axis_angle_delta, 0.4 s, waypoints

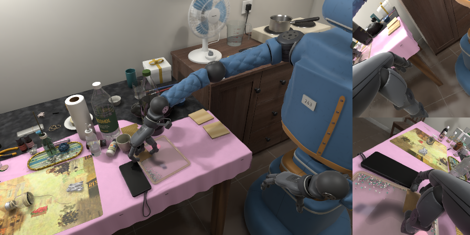R 778 -253 8, -1 18 -98, 100 -4 -2, 28, tips 17 17 108, 27 77 109, 6 45 66, -13 41 58. L 419 132 -1, 0 0 -100, -9 100 0, 96, tips 17 13 122, 29 -106 123, 6 -107 125, -18 -107 121. Camera 921 400 720, -32 -72 -62, -90 44 -5

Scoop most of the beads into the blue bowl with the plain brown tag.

right position: 0.0 0.0 0.0; gripper: 1.3; thumb: 0.0 0.3 -0.1; index: -0.1 -0.5 -0.1; middle: 0.0 0.0 0.0; ring: 0.0 0.0 0.0
left position: 0.0 0.0 0.0
